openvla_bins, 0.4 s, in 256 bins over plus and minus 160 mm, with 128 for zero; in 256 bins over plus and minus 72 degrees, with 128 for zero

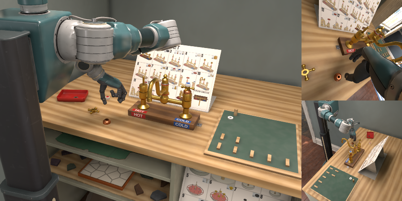R -164 0 1225, -2 90 44, 93 -15 35, 48, tips 15 15 124, 24 78 126, 6 78 125, -10 40 66, -21 39 59. Base. Camera 1512, 2 -89 -45

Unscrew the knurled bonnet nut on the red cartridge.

174 65 127 128 128 128 128 128 128 128 128 128 128 128 128 128 128 128 128 128 128 128 128 128 128
